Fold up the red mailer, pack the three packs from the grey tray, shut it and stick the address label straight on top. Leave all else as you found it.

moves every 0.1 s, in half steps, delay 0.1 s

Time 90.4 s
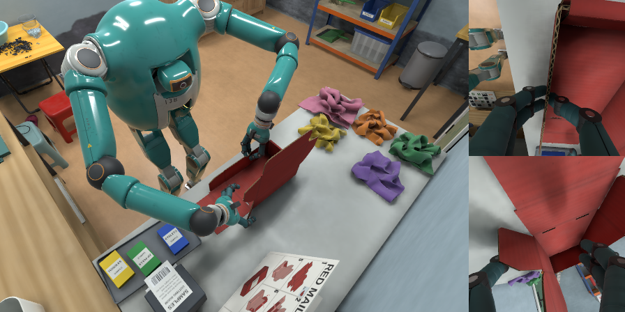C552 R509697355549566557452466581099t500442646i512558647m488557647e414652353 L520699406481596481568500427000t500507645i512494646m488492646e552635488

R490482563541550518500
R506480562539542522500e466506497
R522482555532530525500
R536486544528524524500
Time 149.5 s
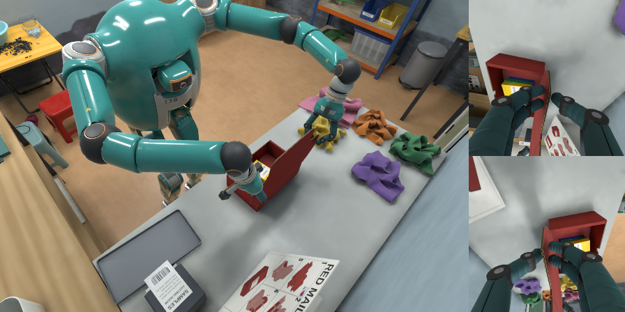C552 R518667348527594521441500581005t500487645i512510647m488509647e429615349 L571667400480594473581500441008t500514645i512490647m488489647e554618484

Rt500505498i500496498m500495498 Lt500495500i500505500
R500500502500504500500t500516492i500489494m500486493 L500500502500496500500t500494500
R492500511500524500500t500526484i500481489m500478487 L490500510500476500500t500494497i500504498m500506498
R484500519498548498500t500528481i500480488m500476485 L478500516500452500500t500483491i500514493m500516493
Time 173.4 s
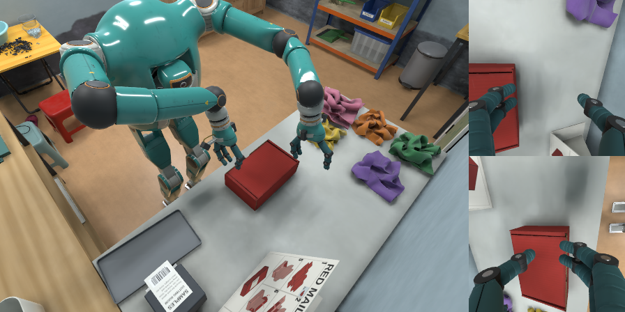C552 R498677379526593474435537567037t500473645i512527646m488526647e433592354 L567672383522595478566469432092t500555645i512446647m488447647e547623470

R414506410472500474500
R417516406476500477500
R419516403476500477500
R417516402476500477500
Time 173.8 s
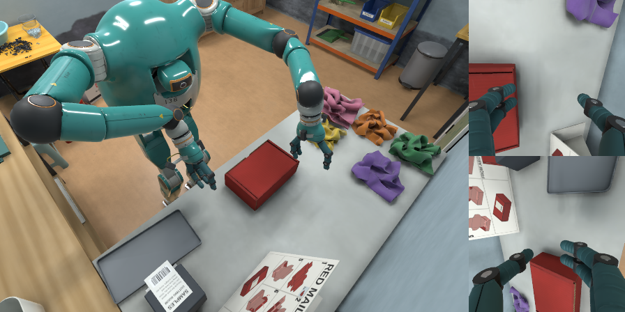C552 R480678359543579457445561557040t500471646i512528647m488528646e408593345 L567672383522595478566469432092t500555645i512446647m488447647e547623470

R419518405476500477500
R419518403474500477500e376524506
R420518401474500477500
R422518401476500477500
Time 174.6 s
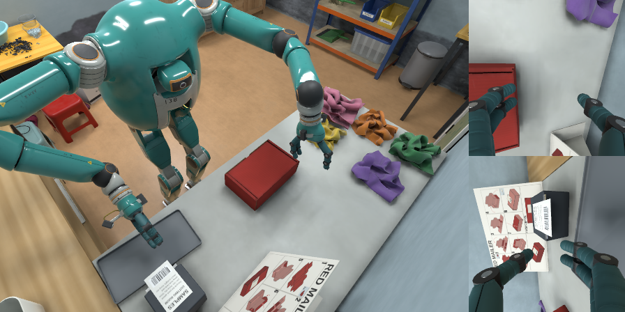C552 R446686317563541435471591530040t500471646i512528647m488528646e362604349 L566672383522595478566469432092t500555645i512446647m488447647e547623470

R493534444485500485500e527534485
R499524463490500490500e529528487
R501510486e509510496
hold
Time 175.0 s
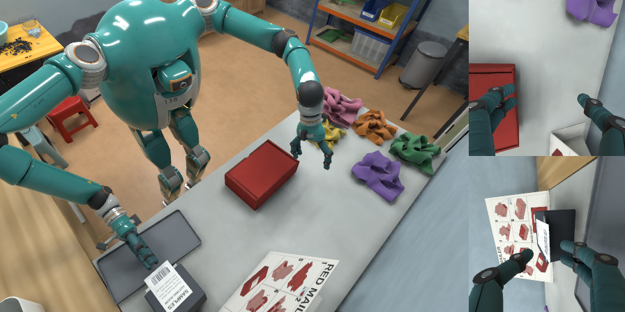C552 R444691306567529432479596521040t500471646i512528647m488528646e365611347 L567672383522595478566469432092t500555645i512446647m488447647e547623470

hold
hold
hold
R511504488498500498500t500505500i500494500m500495500
R523506476496500497500
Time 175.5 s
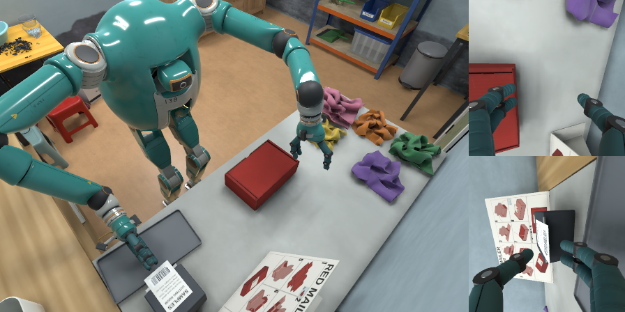C552 R444691306567530432479596521040t500471646i512528647m488528646e365611347 L567672383522595478566469432092t500555645i512446647m488447647e547623470

R528508473496500497500t500505500i500494500m500495500
R523508476t500505500i500494500m500495500
R515504487498500498500t500505500i500494500m500495500
Rt500505500i500494500m500495500
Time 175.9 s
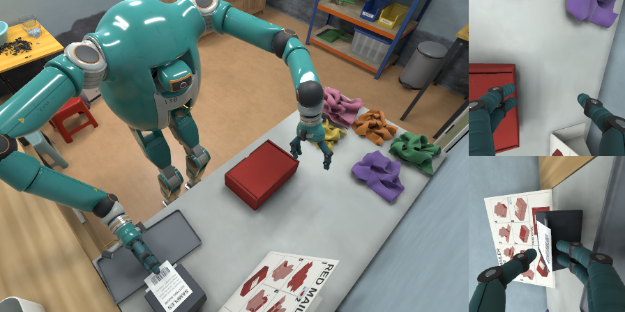C552 R449693301567527431481596519028t500477646i512521647m488522646e369615345 L567672383522595478566469432092t500555645i512446647m488447647e547623470

Rt500505500i500494500m500495500
Rt500505500i500494500m500495500
Rt500505500i500494499m500495500
Rt500505500i500494499m500495500
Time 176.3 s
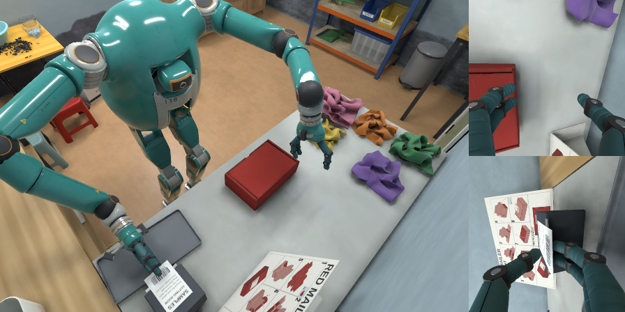C552 R450693301568526431482597518015t500483646i512514647m488516647e370615345 L567672383522595478566469432092t500555645i512446647m488447647e547623470

Rt500505500i500494500m500495500
Rt500505500i500495500m500495500
Rt500505500i500495500m500495500
Rt500505500m500495500
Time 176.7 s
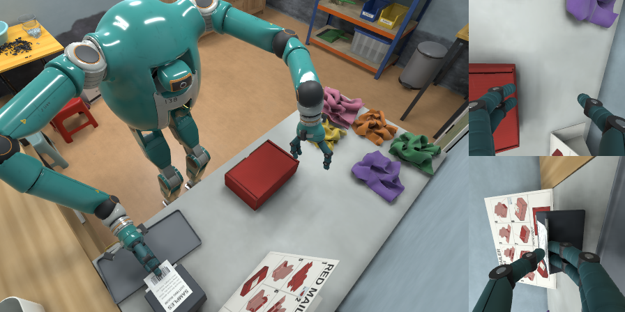C552 R450693301567526431482597519003t500489646i512508647m488511647e370615345 L567672383522595478566469432092t500555645i512446647m488447647e547623470

Rt500501500m500495500
R500500500498500500500t500503498i500497498m500499499
R500490500491500492500t500506497i500494497m500497498
R498478502485500485500t500509495i500492496m500496497
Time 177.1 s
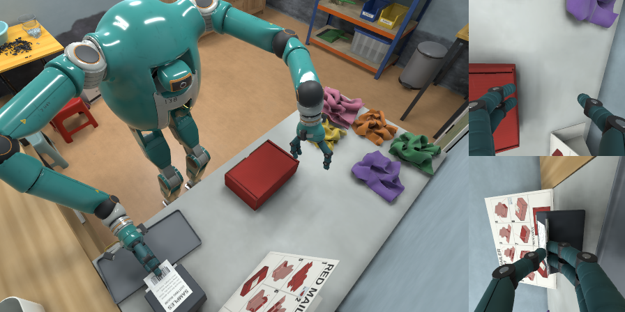C552 R450692301567525431482597518000t500491646i512506647m488506647e370615345 L567672383522595478566469432092t500555645i512446647m488447647e547623470

R493464507487500485500
R491452513492500490500m500495498
R498448522498500498500t500508497
R509450536502500502500
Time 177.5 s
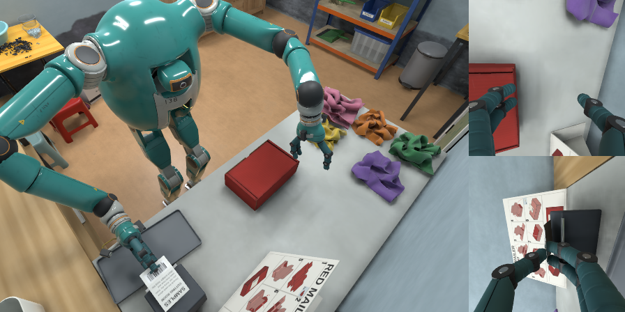C552 R449685302569513429491599509000t500493645i512505646m488507646e367615346 L567672383522595478566469432092t500555645i512446647m488447647e547623470

R532462557503500505500e502476500
R552476576505500505500e528492491
R564484588505500505500e542508486 L496498499
R568484591505500505500e556514483 L490496498
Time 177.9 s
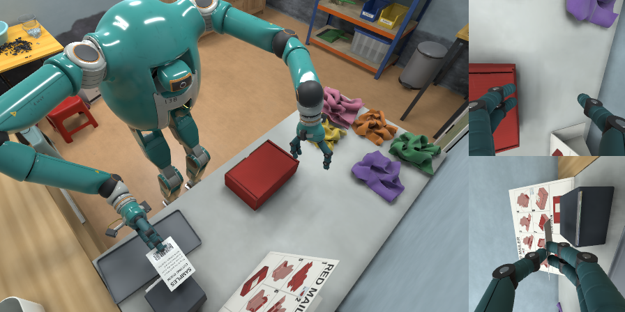C552 R455677314569517429488599512000t500493645i512505646m488507646e367610346 L567672383522595478566469432092t500555645i512446647m488447647e547623470

R569486593505500505500e569516481 L486496497
R569484593505500505500e579518483 L488494498
R568484591505500505500e588522489 L488492498
R567488593505500505500e597528493 L486496497
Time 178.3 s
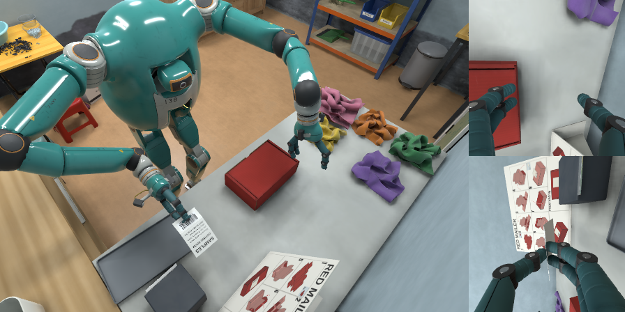C552 R470673334568522430484597516000t500493645i512505646m488507646e382614342 L564671383522595478566469432092t500555645i512446647m488447647e547623470

R569484593505500505500e606526500 L486494497
R568486591507500505500e610524509 L488494500
R570488589507500505500e613524518 L488494500
R572492590507500505500e615526529 L488494498
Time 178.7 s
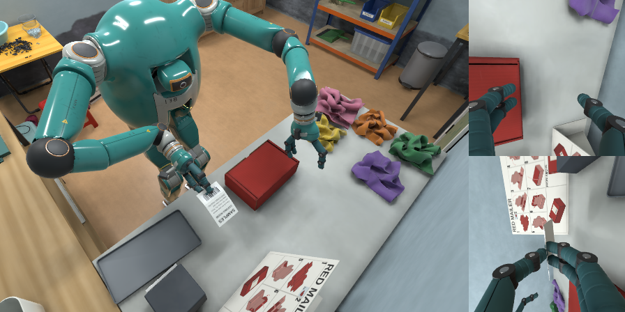C552 R485670354567529431480596520000t500493645i512505646m488507646e405620342 L561670382522595478566469432092t500555645i512446647m488447647e547622469

R575500586507500507500e611526538 L489492496
R578506582509500508500e605524547 L488492498
R580512581510500510500 L486496499500498500500
R582512581510498510500 L486496497
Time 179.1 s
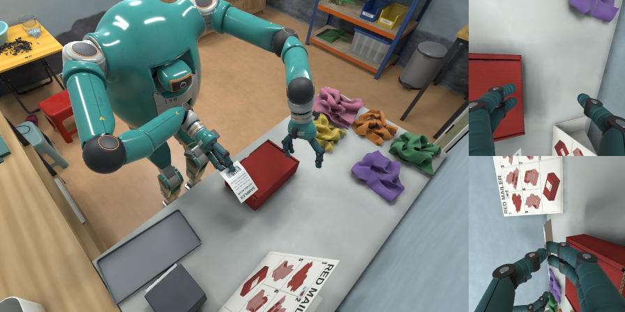C552 R501670373565536433475593526000t500493645i512505646m488507646e429625350 L559668382522595478566469432092t500555645i512446647m488447647e546622469

R582510581510498510500 L488494498
R573510575511500508500 L490494498
R544508547507500505500 L492496500
R515502515
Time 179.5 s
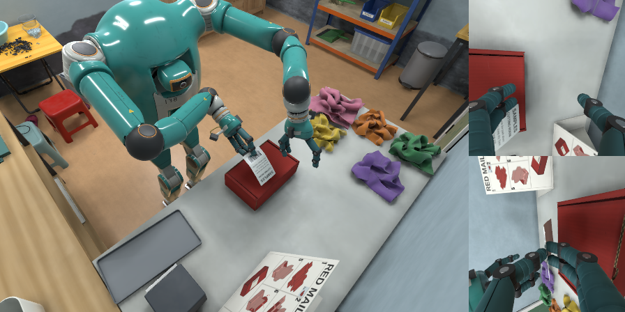C552 R519673390562546436468589533000t500493645i512505646m488507646e448630364 L556667381522595478567469432092t500555645i512446647m488447647e546621468

hold
R498500498 L500502498
hold
R500504502 L498502498
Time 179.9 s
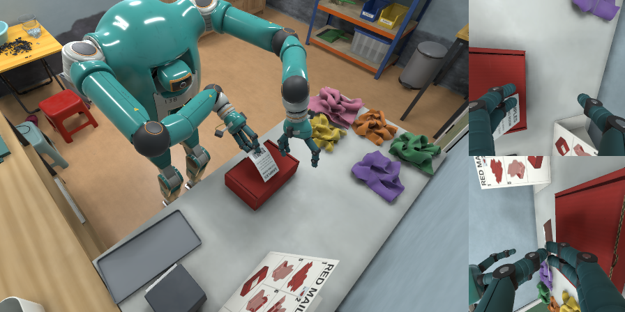C552 R521674392562547437467588534000t500493645i512505646m488507646e449630365 L556667381522595478567469432092t500555645i512446647m488447647e546621468

R495522503502500502500 L482510486
R491540504503500505500 L464518475
R491544506504500503500 L455524469502500502500
R493534507 L456522467
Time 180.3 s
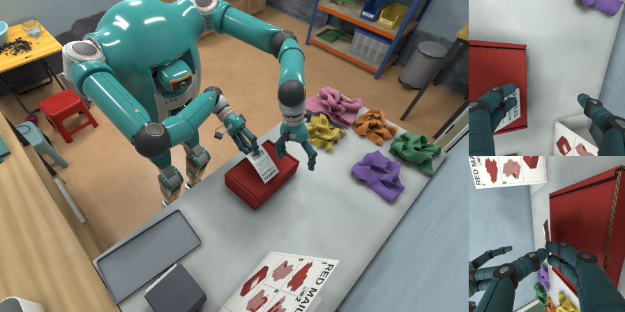C552 R520678393561549438465587535000t500493645i512505646m488507646e449633366 L552669379522595478567469432092t500555645i512446647m488447647e544622465

R493530507 L456522467
R495528507 L457526471
R497516504 L473540482
R498506502 L489552496502500502500
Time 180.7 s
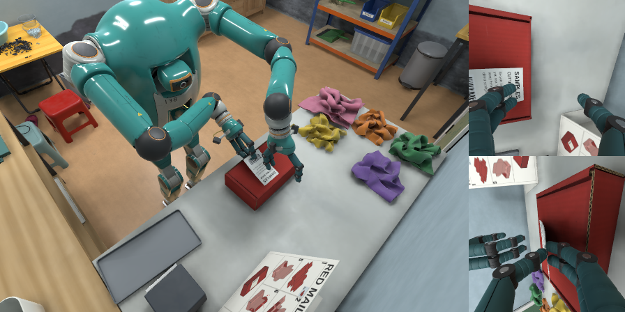C552 R518685394561549438465587535000t500493645i512505646m488507646e449637367 L542675372521595479567470432092t500555645i512446647m488447647e539625458

L500550502
L500542502
L498534500
L500528502
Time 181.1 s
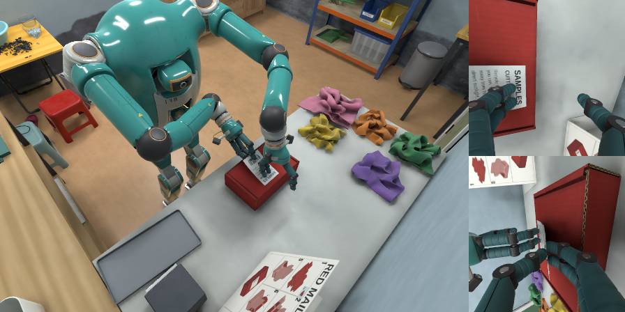C552 R518686394561550438465587535000t500493645i512505646m488507646e449638367 L541685371520596480567471432092t500555645i512446647m488447647e537630457

L502518500m500499500
L502518500
L502516500498500498500
hold
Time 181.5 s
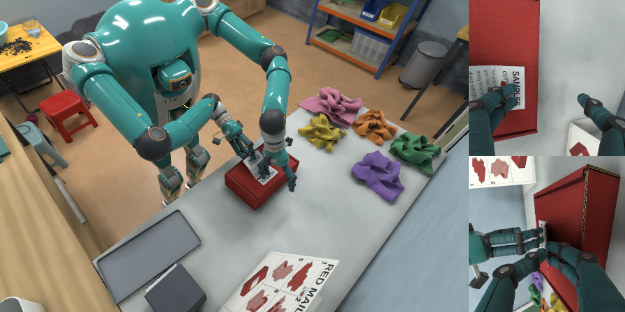C552 R518686394561550438465587536000t500493645i512506647m488506646e448638367 L540687371519596480567473431091t500555645i512447646m488447646e537631457

Li500498501m500497500
hold
hold
Rt500504498i500496498m500498499 L502516500m500496500
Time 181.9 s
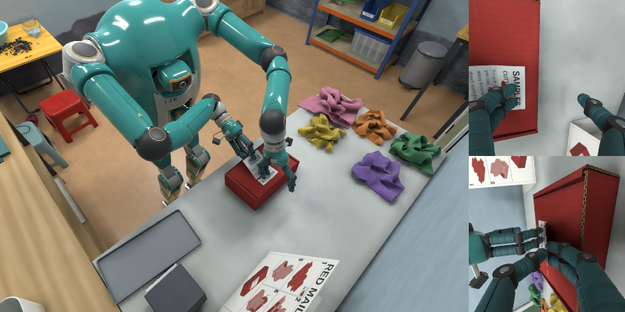C552 R518686394561550438465587536000t500493645i512506647m488506646e449638367 L540687371519596481567473431091t500555645i512447646m488448646e537631457

Rt500501500i500499500m500499500 L502518500i500497501
R502496498t500498500i500502500m500502500
R502494498t500497500i500503500m500503500 Lm500495500
R502492498t500496500i500504500m500504500
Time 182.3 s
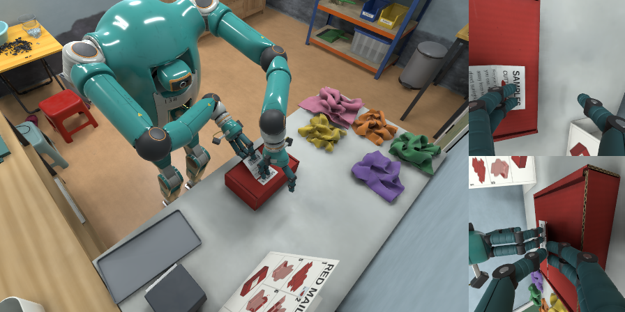C552 R518686394561550438465587535000t500492646i512507647m488507646e449637367 L540687371519596481567473431091t500555645i512447646m488447646e537631457

R500492500t500492500i500509500m500508500 Li500496501
R500496500t500492500i500510499m500510500 Lm500494500
Ri500509499m500509500 L502518500
Ri500506499
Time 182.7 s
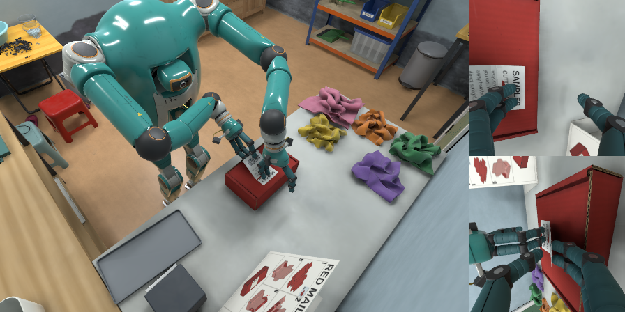C552 R518685394561550438465587535014t500484646i512516647m488516647e449637367 L540687371519596481567473431091t500555645i512446646m488447646e537631457

R500498500502500502500i500503499m500503500 Lm500494500
R497498504503500505500i500500499m500501499
R492496509507500507500m500499499
R487494512509500508500i500497498 Lm500494500
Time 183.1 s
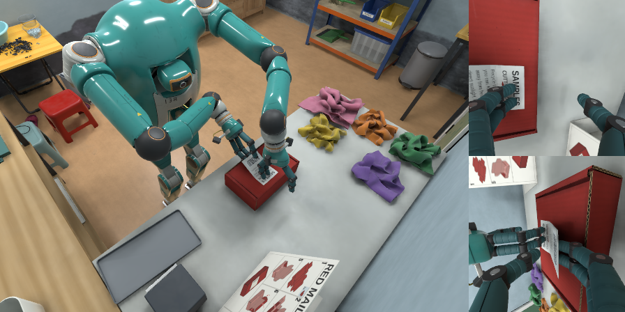C552 R518685394560551439464586536023t500482646i512522647m488522647e448637367 L541687371519596481567473431092t500555645i512446646m488446647e536631457

R485494515510500510500i500496498m500497500
R487494516512500513500i500495498m500497500
R486494518514500513500i500495498m500496500 Li500502502m500501501
R484492517514500513500i500495498 Li500505502m500504501
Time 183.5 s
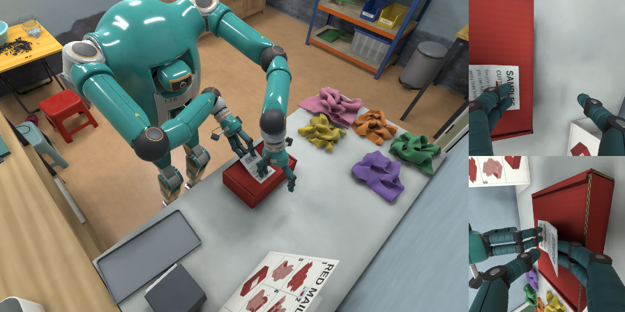C552 R516684396557559443458581542022t500482646i512521647m488521646e448636366 L540687371518597481568474431098t500555645i512440646m488439646e536630456

R485494513512502513500i500498500 Li500506502m500505501
R490496510512502513500i500500501 Li500506502m500506501
R490496510512500513500 Li500507502m500507501
R490496508512500513500 Li500507502m500507501
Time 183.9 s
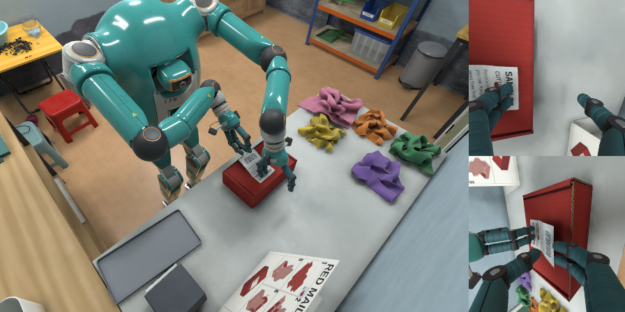C552 R512683401551569448452572550018t500482646i512517646m488518646e447635365 L540687372518597481568474431097t500555645i512442646m488441646e536630456

R487494506512500513500 Li500508502m500506501
R472486488509500508500 Li500508502m500504500
R456476467505500505500 Li500509502m500500499
R448472455503500505500e454466454 Li500510502
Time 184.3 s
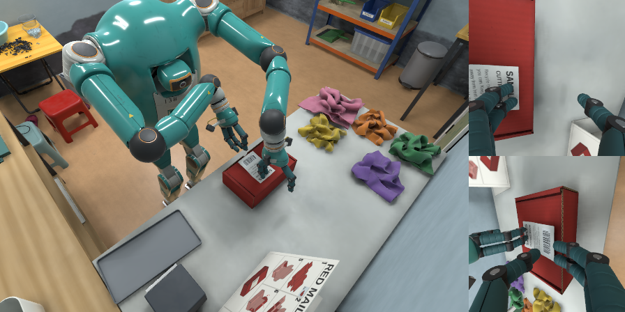C552 R508681401545577454446564555019t500482646i512517646m488518646e445634363 L540687372518597481568474431093t500555645i512442646m488448647e536630456

R451474458e457448457 Lm500498500
R472484474502500502500e475460473 Li500511502m500498500
R494496491e491484492
Li500512502
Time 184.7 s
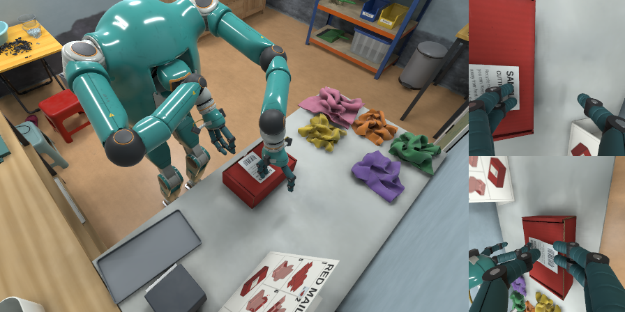C552 R498675394544578456445562556019t500482646i512517646m488518646e437626354 L540687372518597482568474431094t500555646i512443646m488446647e536631456

Li500512502
R502502498 Li500513502
hold
R505502497 Li500514502
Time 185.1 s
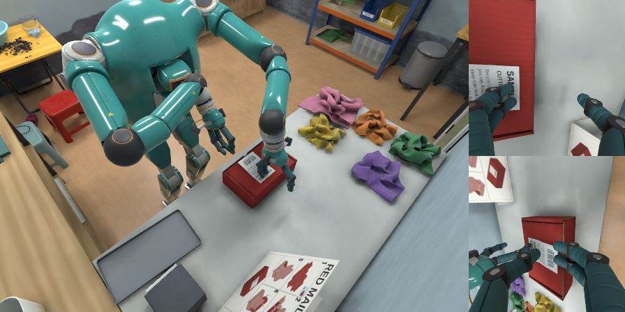C552 R498675394543579456445562556019t500482646i512517646m488518646e436626354 L540687372518597482568474431093t500555645i512443646m488446647e536630456

R505502495
Li500515502
Li500515502
Li500514502
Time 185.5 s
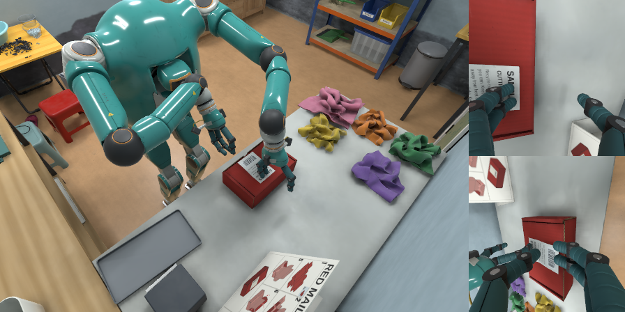C552 R498675393543579456445562556019t500482646i512517646m488518646e436625354 L540687372518597482568474431093t500555645i512445646m488446646e536631456

hold
R489494486502500502500t500491500i500509500m500508500 L506506501i500503501
R463480458505500505500t500483500i500517500m500517500 L505482505495502493500i500494500m500502502
R447468439509500508500t500481500i500519500m500519500 L489474522499502496500i500490499m500502502
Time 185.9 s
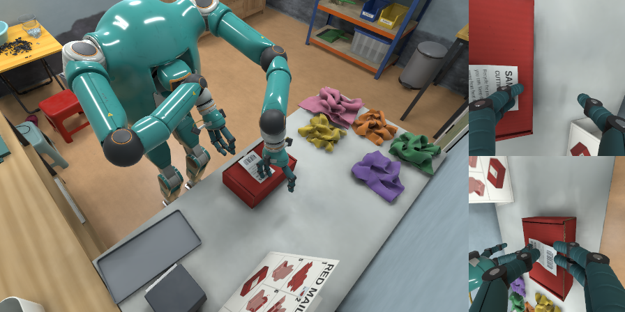C552 R497675392543579456444561556022t500480646i512519646m488519646e435625353 L540687372518596480568473431087t500555646i512458648m488444645e537631457

R439464435509502508500 L459486545509500508500i500490499m500501501
R439466437509502508500 L452514548514500513500i500493499
R441468437508500510500t500498500 L475530526509500508500m500500499
R443468436508500510500 L492536509503500505500
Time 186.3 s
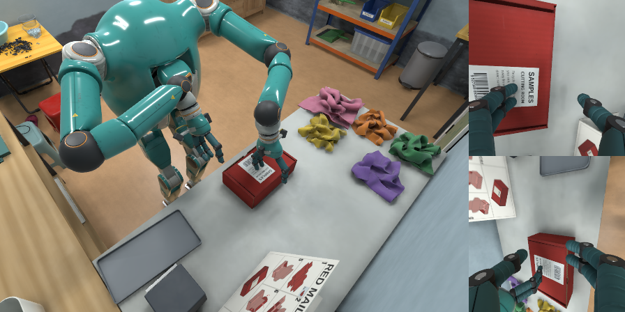C552 R484667379538584461442555560058t500462646i512537646m488537646e415617344 L534685379515598485568478430091t500555645i512447647m488446647e540630461

R441468435509500508500 L498530502
R455476450507500507500 L500524500
R478490475
L500510502
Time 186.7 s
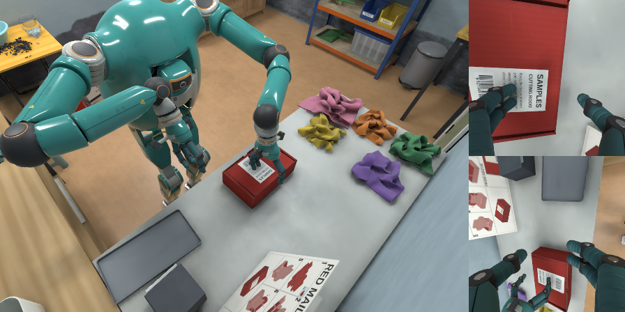C552 R472660367533588466439548563059t500461646i512537646m488538646e393608342 L533688380513598486568481429091t500555645i512447646m488447646e539632461

L498484502m500498501
L487474516502500502500i500497501
L464482536509500508500
L461510541511500508500m500501500
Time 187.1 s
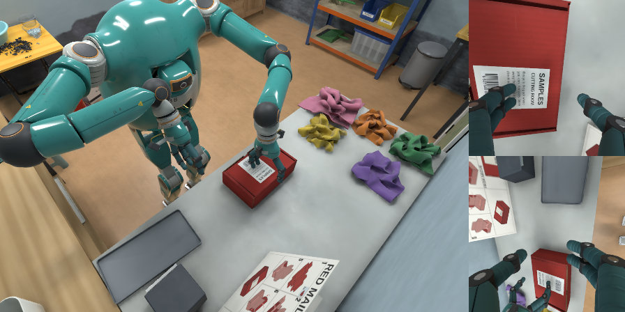C552 R472660366533588466438547563059t500461646i512537646m488538646e393608342 L532686382511599488568483429092t500555645i512446647m488445647e540631462

L479530522505500505500i500501500
L493536507
L498532500
L500522500
